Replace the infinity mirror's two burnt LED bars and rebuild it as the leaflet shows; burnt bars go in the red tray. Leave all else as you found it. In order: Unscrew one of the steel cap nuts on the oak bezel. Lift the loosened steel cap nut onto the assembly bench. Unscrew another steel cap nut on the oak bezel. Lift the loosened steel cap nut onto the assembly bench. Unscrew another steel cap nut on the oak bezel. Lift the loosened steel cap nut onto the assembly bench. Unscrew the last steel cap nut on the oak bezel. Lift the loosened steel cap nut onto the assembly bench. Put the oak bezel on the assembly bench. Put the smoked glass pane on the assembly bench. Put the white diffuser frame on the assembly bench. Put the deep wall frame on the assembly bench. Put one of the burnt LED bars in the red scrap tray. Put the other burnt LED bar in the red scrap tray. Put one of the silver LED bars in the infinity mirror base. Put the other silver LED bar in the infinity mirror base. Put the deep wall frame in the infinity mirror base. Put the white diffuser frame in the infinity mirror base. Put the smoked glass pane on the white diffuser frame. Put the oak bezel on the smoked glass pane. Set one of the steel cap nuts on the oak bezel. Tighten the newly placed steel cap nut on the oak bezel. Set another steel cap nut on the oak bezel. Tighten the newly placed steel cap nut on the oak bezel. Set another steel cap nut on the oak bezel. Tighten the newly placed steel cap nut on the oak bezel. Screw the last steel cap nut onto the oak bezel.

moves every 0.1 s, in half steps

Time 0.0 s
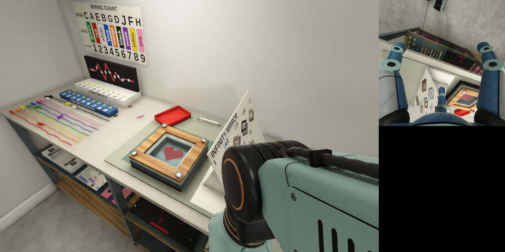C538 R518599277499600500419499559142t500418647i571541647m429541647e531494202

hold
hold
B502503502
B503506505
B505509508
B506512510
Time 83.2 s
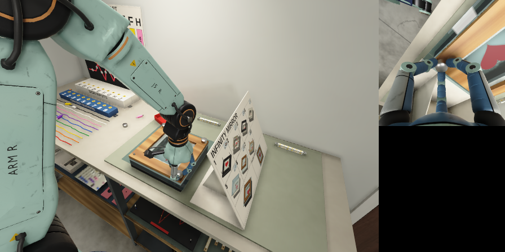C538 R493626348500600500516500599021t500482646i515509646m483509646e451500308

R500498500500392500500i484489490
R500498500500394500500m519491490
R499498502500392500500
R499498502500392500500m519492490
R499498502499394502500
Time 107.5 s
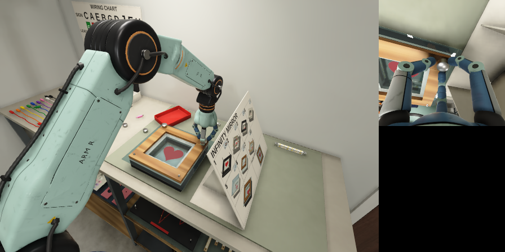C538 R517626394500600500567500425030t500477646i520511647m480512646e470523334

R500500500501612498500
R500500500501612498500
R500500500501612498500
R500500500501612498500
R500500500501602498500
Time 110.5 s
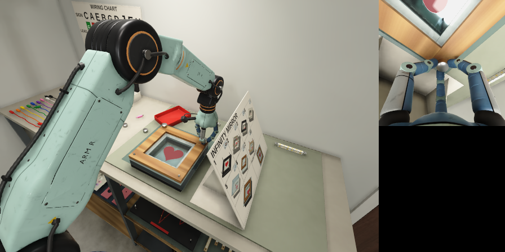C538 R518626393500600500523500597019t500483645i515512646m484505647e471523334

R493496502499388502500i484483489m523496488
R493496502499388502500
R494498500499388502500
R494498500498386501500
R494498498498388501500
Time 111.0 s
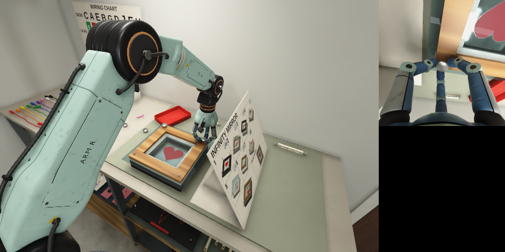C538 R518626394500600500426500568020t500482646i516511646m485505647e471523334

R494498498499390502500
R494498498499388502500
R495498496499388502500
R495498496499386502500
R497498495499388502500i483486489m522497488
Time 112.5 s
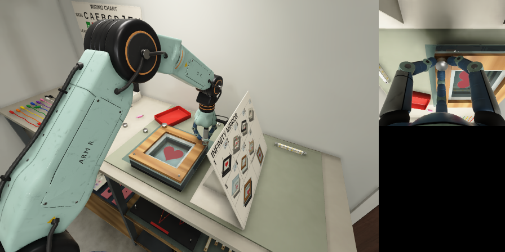C538 R517626394500600500410500456025t500478646i520511647m484508647e470523334

R501500498501610498500t500499499
R501500498499614498500
R500498500500614500500m500499499
R500500500500612500500
R500500500501612498500
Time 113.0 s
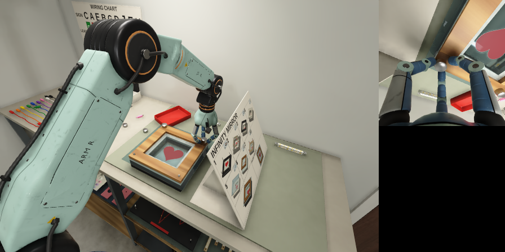C538 R517626394500600500418500557028t500478646i521511647m483510647e470523334

R500500500501610498500m501498499
R500500500500614500500
R500500500500614500500m501497499
R501500498501610498500t500502500m502497498
R501500498501612498500
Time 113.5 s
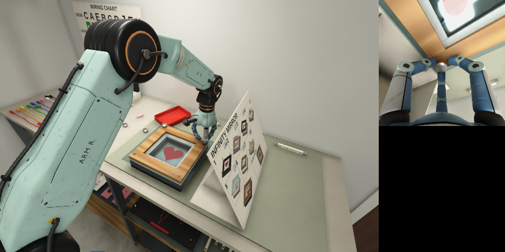C538 R518626394500600500509500600028t500479646i521511647m482509646e470523334

R498500499501612498500t500501500m503496498
R498500499500612500500
R498500499502612501500
R498500499501614498500m504495498
R498500499501612498500
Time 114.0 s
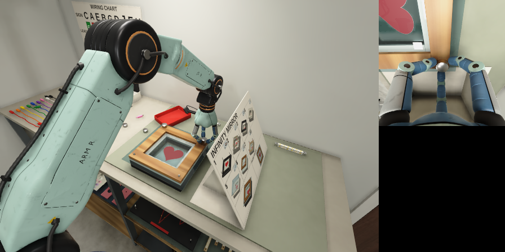C538 R518626394500600499591500541027t500479646i521511647m482509646e470523334

R500500500501612498500
R500500500501612498500m505496498
R498500501501612498500
R498500501502612499500m504497499
R499500502502614499500m504497499
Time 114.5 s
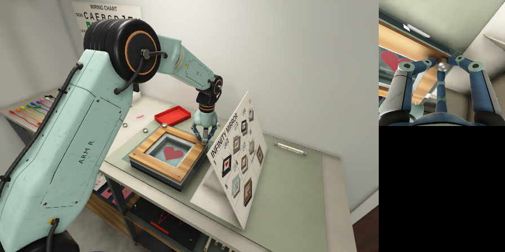C538 R517626393500600500580500441026t500479646i521511647m483507646e470523334

R499500502501612498500
R499500502501612498500m504498499
R499500502501612498500
R502500501501612498500
R502500501501610498500
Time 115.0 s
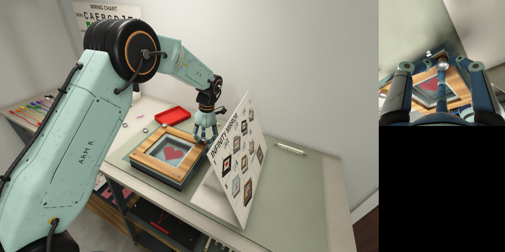C538 R517626394500600500489500401025t500479646i521511647m485508646e470523334

R502500501501606498500m502498499
R500500500500566500500
R500500500500524500500
Rm501498498
hold
Rt500498501i495498500m501500500
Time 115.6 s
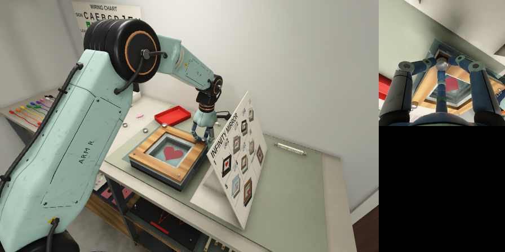C538 R517626394500600500450500413025t500479646i521511647m485508646e470523334

R502500501500498500500m499502501
Ri495498500
R500500500500496500500t500501500i498499499m501500500
R500500500500486500500t500507497i491495495m509496496
R500500500500450500500t500512495i485491491m516492492
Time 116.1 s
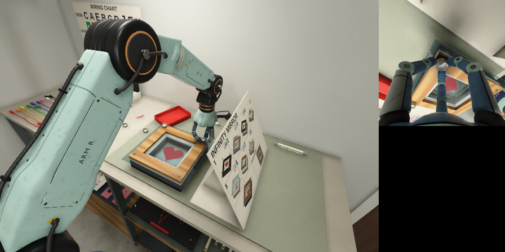C538 R518626394500600500455500411023t500479646i517510647m484508646e470523334

R500500500499410502500t500511495i484490491m516491491
R499500502499392502500t500508497i487491493m514493493
R499500502499388502500t500509496i485490492m515493492
R499498502499390502500t500511495i483488490m517492490
R499498502499386502500i482487489m518491489
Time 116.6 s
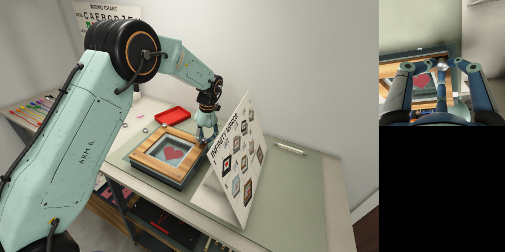C538 R518626393500600499547499412020t500481645i516511646m485508646e470523334

R499500502501388502500
R498498501501388502500m519491489
R497498503499388502500
R497500503500390500500
R497498503500388500500
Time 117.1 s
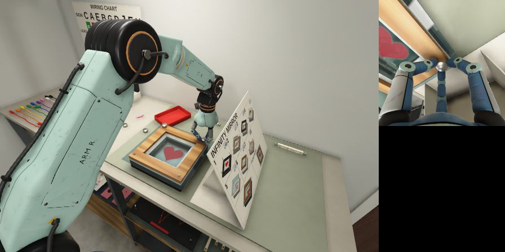C538 R518626393500600500600500497020t500481645i515511646m485508646e470523334

R495498503499388502500
R495500503499388502500
R496498501499388502500i484486489m520492489
R496498501498388501500
R496500501498388501500
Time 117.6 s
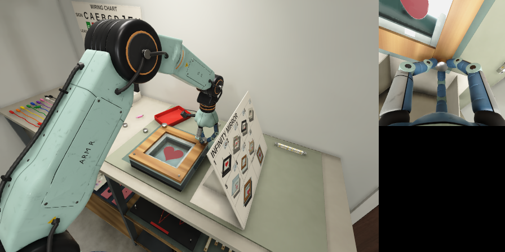C538 R518626394500600500552500586020t500481645i515511646m485508646e470523334

R494500500499388502500
R494498498499388502500i485487490
R496498499499390502500
R496500499499388502500
R496500499498388501500
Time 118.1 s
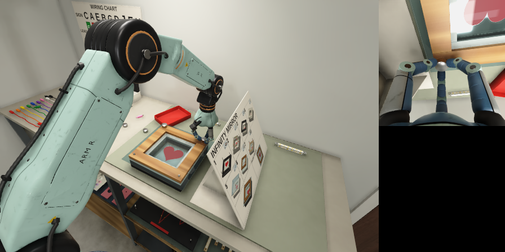C538 R518626394500600500451500587020t500481645i515510646m485508646e470523334

R496498499498390501500
R497498497499388502500
R497500497499386502500
R499500498499388502500
R499498498499390502500
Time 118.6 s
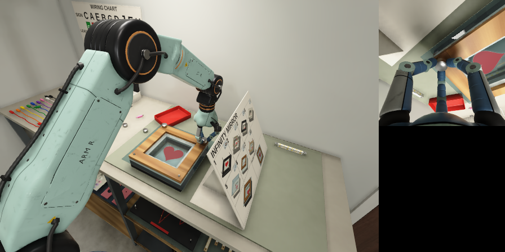C538 R518626394500600500400500500020t500480645i515509646m485507646e470523334

R499498498500390500500
R500500500500396500500
R500498500500436500500
R500498500500478500500
Rt500510496i487489492m516495491
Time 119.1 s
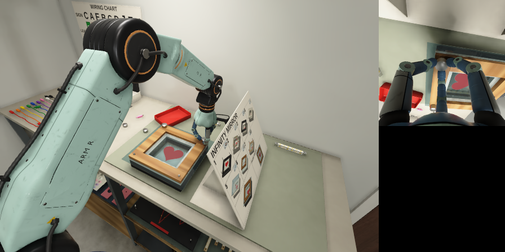C538 R517626394500600500424500435020t500480645i516509646m486507646e470523334

Rt500508497i490491494m514497493
hold
Ri488491494m513496494
Rt500504498i494496497m506497497
R500500500500504500500t500499500i499500500m500499500
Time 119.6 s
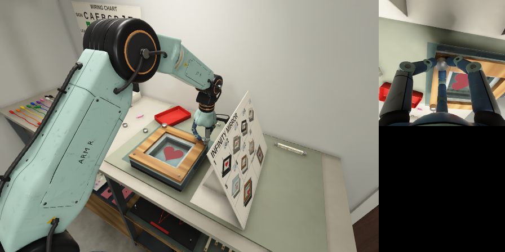C538 R517626394500600500424500435021t500480646i517509646m486509646e470523334

R500500500500530500500t500498500i501501500m498501500
R501500498500570500500t500497500i502501500m498501500
R501500498500598500500
R500500500500608500500t500499500
R499500502501608498500t500501500
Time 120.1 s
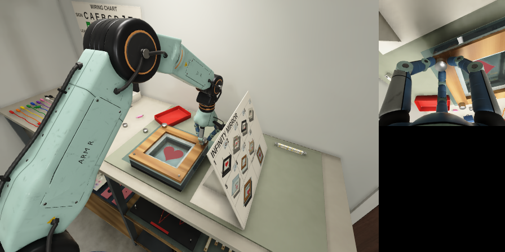C538 R517626394500600500400500496027t500477646i519510647m484510646e470523334

R500500500501608498500t500502500
R500500500500608500500
R500500500500610500500
R500500500500610500500
R500500500501608498500
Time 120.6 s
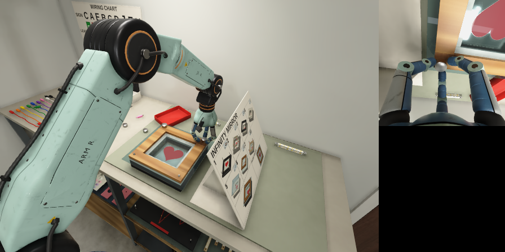C538 R517626394500600500445500583027t500478646i520510647m483511646e470523334

R501500498501608498500m501499499
R500500500500608500500m501498499
R500500500500608500500
R501502498501608498500
R499500498501608498500m502497499
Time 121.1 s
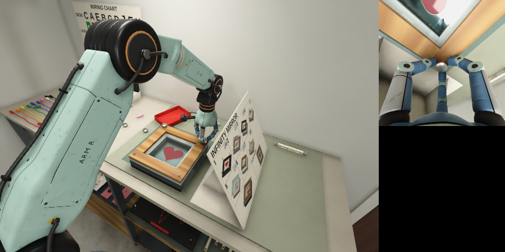C538 R518626394500600500542500591027t500478646i520510647m483511646e470523334

R498500499501608498500
R500500500500584500500
R500500500502540501500m502496498
Rm503496498
hold
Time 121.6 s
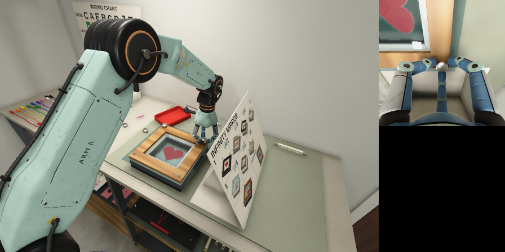C538 R518626394500600500586500552026t500478646i520510647m483510646e470523334

R498500501500500500500
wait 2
Rt500503501i495498500m499500501
R498500499500498500500m499501501
R498500499500494500500t500504501i495498500
R500500500500486500500t500505500i499500500
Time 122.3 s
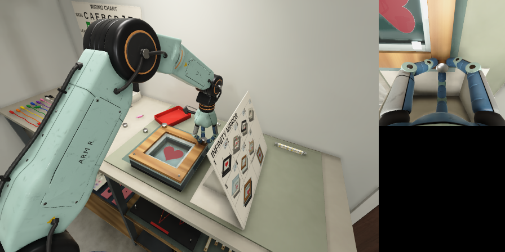C538 R517626394500600500584500555023t500482647i516510647m481511647e470523334

R500500500498452499500t500505500
R500500500498414501500t500503498i494496497m505497498
R502500501499396502500t500508495i487491493m513493494
R502500501499390502500t500514492i481488489m520490489
R502498501500390500500t500516492i481490489m521490489
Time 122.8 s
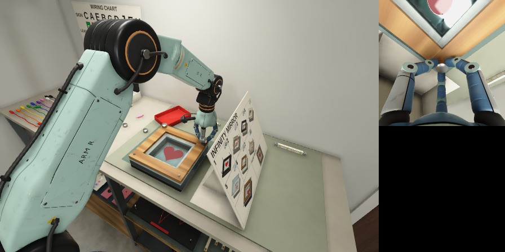C538 R517626394500600499515501599020t500483646i515507646m482509646e470523334

R501498502500392500500
R501498502499392502500m519491490
R499498502499392502500
R499498504499390502500
R499498504500392500500
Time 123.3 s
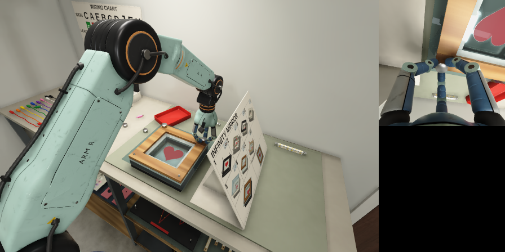C538 R518626393500600499424500564020t500483646i515507646m482509646e470523334

R499498504500392500500
R497496503499392502500
R497498503499392502500
R496498505499392502500i480493489
R495498503499392502500
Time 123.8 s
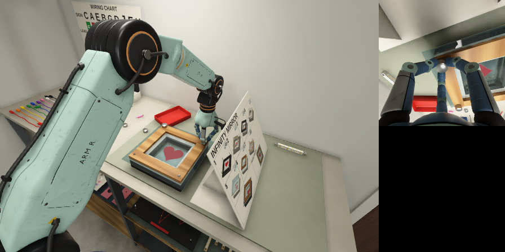C538 R518626393500600499405500469019t500483646i515507646m483510646e471523334

R495496503499400502500
R495494503499434502500
R495492503
Rt500512494i483494491m515491492
Rt500509496i486495494m513492494
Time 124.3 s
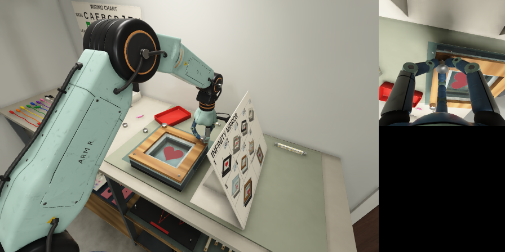C538 R517625394500600499424499435019t500484646i514508646m482510646e470523334

R501500498
Ri486494493m514493493
R498496499
R495482503500506500500
R485468508501514498500
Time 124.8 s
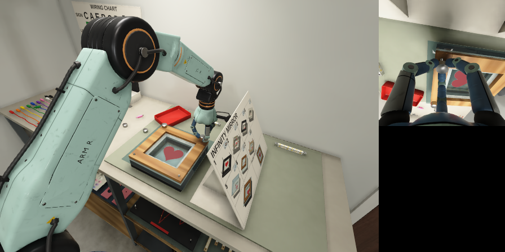C538 R517622394500600499422500438019t500484646i514509646m482510646e470522333

R458470521501528498500
R432478534500542500500
R415488540500554500500t500510495i485493492m515493492
R408494542500562500500t500511494i483492491m517492491
R406494543502570501500t500513493i482491489m519490490
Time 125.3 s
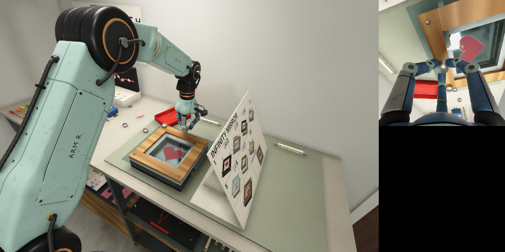C538 R496618404500600499402500480019t500485645i514509646m482511646e460519335

R405492545502578501500i481490489m520490490
R406494543500582500500
R406496543500584500500i481491489
R406502543502586501500
R408508544502586499500
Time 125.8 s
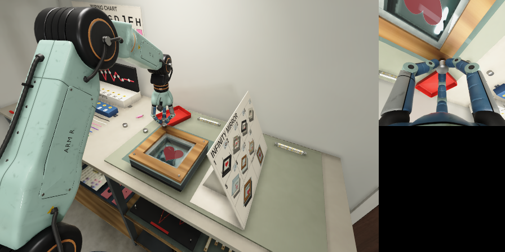C538 R470617415500600500416500555018t500485645i514509646m482511646e450520339

R410516544502584501500
R412524545502582501500
R415534542500580500500
R415540540502578501500
R417544540502574501500
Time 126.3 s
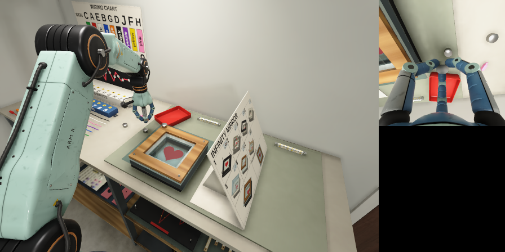C538 R447625427500600499476501597018t500485645i514509646m482511646e441527347

R420548539502570501500
R422554538502564501500
R429556535502554501500
R451558525502542501500
R473558513502530501500
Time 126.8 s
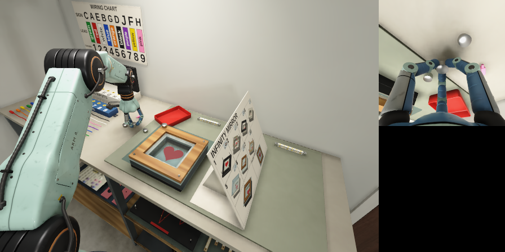C538 R429641435500600499527501596018t500485645i514509646m482511646e432541357

R490544505502516501500
R498530499
R500516500t500507497i486495493m514492493
hold
hold
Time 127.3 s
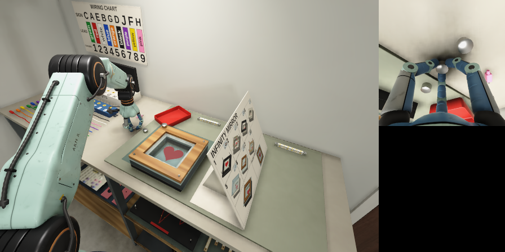C538 R428646436500600500531500595019t500484646i514509646m482510646e432545359

R502500499500498500500t500506497i489496495m512495495
Rt500502499i496499499m504498499
R500500500500498500500t500499500i501500500m499501500
Rt500497500i502501500m497502500
Rt500495500i504502500m496503500
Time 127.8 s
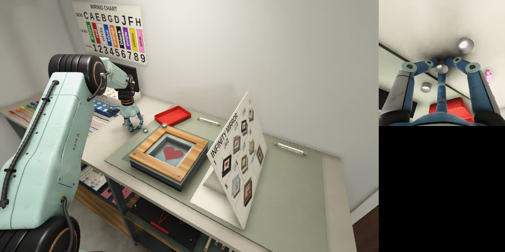C538 R428646436500600500529500596024t500481646i516509646m479512647e432545359

Rt500492500i507504500m495503500
Rt500494500i508504500m495503500
Ri507504500
R500490500i504502500m499501500
R500472500i501500500m501500500
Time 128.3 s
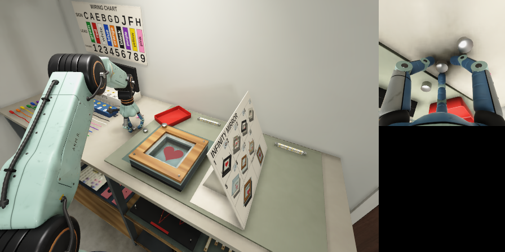C538 R428645436500600500529500596039t500475646i524514646m475515646e432545359

R504452499500518500500i498499500m503498500
R511438497500556500500m503498500
R521434492501586498500
R536434485501602498500
R549442481500606500500
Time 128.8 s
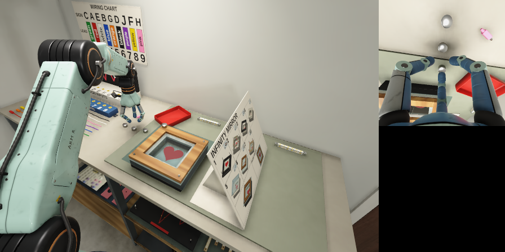C538 R434628433500600500582500557035t500475646i522513646m478513646e434536354

R559450478500608500500
R561458476501608498500
R564462475501608498500
R566464476501608498500
R566466476501606498500
